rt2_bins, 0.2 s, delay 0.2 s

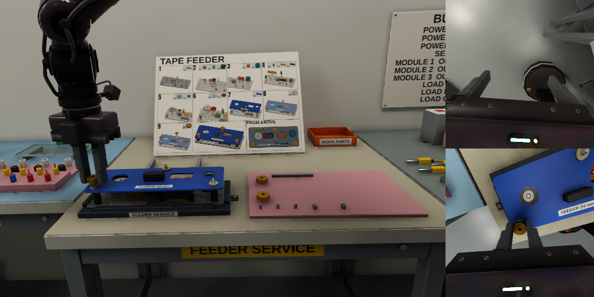R 552 7 72, 0 0 -100, -90 -44 0, 25. L 486 356 158, 0 0 -100, 0 -100 0, 110. Base. Camera -14 278 307, 63 -71 -31, -76 -65 -4

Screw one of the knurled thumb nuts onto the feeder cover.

0 128 128 128 129 128 108 255 128 128 128 128 128 128 0 128 128 128
